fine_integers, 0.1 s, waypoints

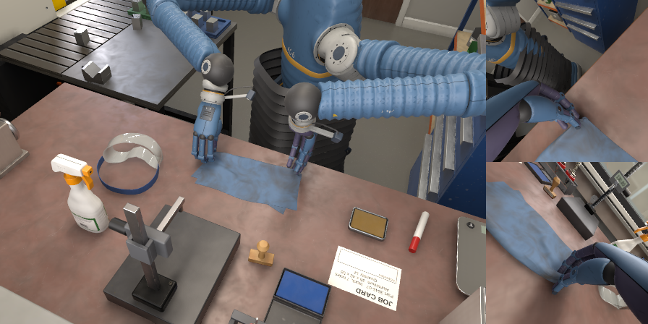R 559 377 16, 0 0 -100, 62 79 0, 19, tips 15 25 144, 23 58 142, 6 59 142, -11 60 137. L 360 524 32, 25 23 -94, 70 63 34, 0, tips 15 -31 144, 22 -43 142, 7 -43 143, -10 -41 138. Camera 782 1090 769, -28 -63 -73, -93 37 4
55920,37717,1606,10238,29687,-16,1901,1477,2468,14441,2308,5844,14215,596,5892,14185,-1058,5951,13732,36030,52390,3217,12016,27143,4691,0,1459,-3085,14435,2198,-4343,14159,659,-4277,14318,-1031,-4130,13762

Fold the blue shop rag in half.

55755,37472,1624,10233,29692,-26,1058,1482,2965,14391,2308,5347,14215,596,5406,14184,-1058,5454,13732,35996,52387,3231,11994,27182,4577,0,1561,-4766,14309,2040,-3693,13843,583,-3676,13979,-1032,-4125,13764
